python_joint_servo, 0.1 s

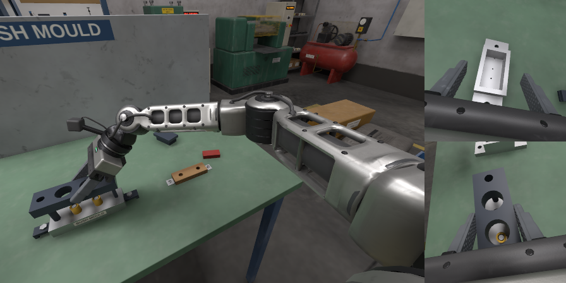R joints 83 18 -92 71 -57 47 -53, 525 82 977, 0 77 -64, 100 -1 0, 56. L joints 13 45 -1 107 -135 64 6, 539 361 952, 76 -11 -64, -14 -99 0, 84. Torso joints 429. Base. Camera 117 -44 1318, 70 -41 -58, -50 -86 0
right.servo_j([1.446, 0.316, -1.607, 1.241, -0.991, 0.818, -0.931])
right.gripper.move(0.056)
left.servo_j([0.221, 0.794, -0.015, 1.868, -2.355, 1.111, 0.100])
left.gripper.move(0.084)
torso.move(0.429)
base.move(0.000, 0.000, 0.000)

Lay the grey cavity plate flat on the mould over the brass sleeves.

right.servo_j([1.446, 0.325, -1.604, 1.254, -0.990, 0.814, -0.930])
right.gripper.move(0.046)
left.servo_j([0.218, 0.795, -0.013, 1.872, -2.356, 1.110, 0.101])
